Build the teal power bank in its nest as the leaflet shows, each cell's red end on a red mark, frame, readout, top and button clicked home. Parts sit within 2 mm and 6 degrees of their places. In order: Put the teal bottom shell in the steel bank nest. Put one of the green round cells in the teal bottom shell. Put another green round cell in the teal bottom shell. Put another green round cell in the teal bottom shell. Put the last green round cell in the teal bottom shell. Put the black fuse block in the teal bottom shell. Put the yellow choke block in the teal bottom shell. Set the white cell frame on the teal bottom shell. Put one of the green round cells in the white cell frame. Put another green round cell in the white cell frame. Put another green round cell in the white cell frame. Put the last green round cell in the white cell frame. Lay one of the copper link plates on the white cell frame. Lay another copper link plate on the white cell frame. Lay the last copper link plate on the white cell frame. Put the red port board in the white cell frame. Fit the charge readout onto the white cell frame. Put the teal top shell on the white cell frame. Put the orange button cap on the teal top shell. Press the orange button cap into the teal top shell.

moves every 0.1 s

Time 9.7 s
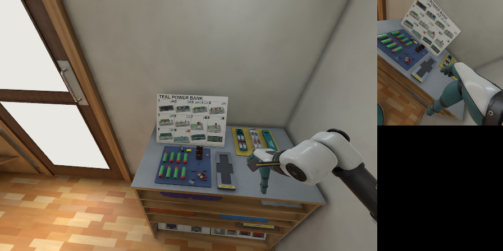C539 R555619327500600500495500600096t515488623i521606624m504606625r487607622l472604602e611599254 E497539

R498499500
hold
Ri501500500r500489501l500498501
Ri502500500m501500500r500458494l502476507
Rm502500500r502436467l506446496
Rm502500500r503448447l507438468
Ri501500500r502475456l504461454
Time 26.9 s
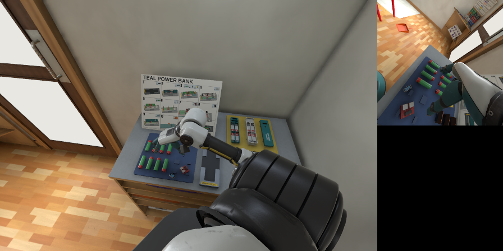C548 R477650342500600500401500514096t515488623i524605624m506606625r490540566l479539560e566618298 E454548

hold
hold
R509498506494500499500t500505501i500493501m500494500
R521497514489500498500t500512501i500485501m500488500
R532497522485500496500t500512501i500486501m500488500
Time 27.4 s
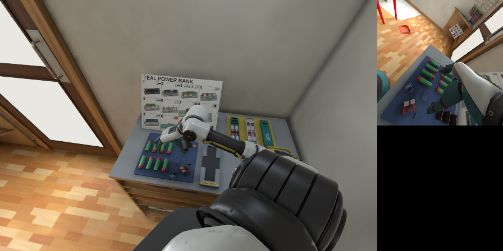C548 R480649344501600493401502514091t515493624i524598626m506601625r490540566l479539560e572609306 E454548

R536498525483500496500t500513500i500489500m500488500
R540499528482500496500t500511500i500496500m500488500
R547499533481501497500t500506500i500496500m500495500
R554498536482501497500t500505500i500496500m500495500
R560497538485500498500t500506500i500497500m500498500l500500499
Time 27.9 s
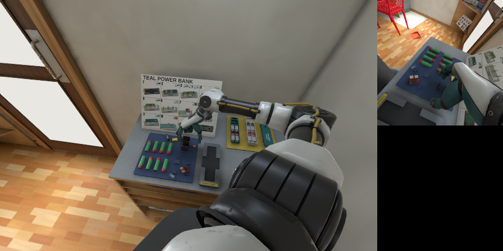C548 R503649358507593464402513513064t515508624i524586626m506587625r490540566l479539560e579581321 E454548

R563498537490500498500t501517499i500493500m500492499r500500498l500500498
R564498536497500499500t500506500i500497500m500497500r500500499l501500500
R564498535503500500500t500496500i500501500m500501500r500500501
R564497534511500502500i500503500l500500501
R564499533517500503500r500500501
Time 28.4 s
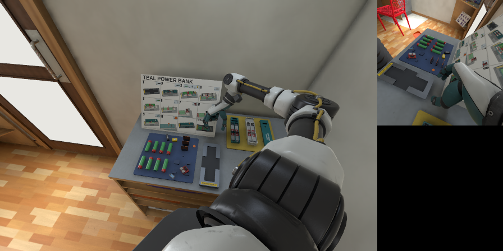C548 R534649377506592462402512513057t515512624i524584626m506584625r490540566l479539559e578574324 E454548

R563503531522499503500
R559510529524499503500
R549520523522500503500
R535529516517500503500
R518531507510500502500
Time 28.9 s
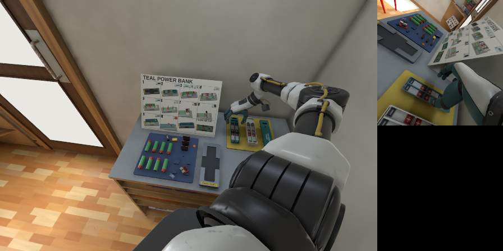C548 R560657393500600496401501515060t515510624i524584626m506584625r490540566l478539560e580572323 E454548

R505526501
R499514498
R497504498
R498498498
hold
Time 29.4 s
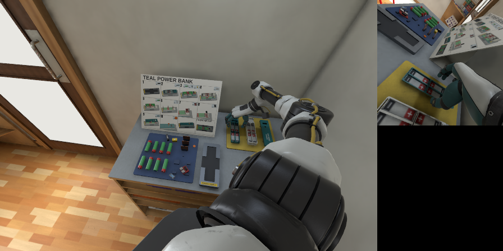C548 R562664394500600499401500515060t515510624i524584626m506584625r490540566l478539560e577581322 E454548

hold
hold
hold
R498496497
hold
R499496497
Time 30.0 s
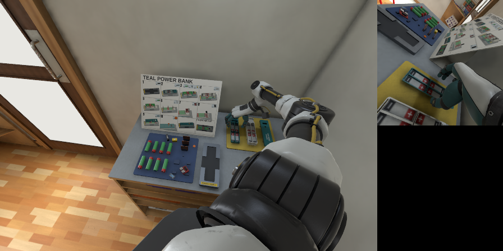C548 R562664394500600500401500515060t515510624i524584626m506584625r490540566l478539560e577580322 E454548

R499497497
hold
hold
R499502497
R499506497
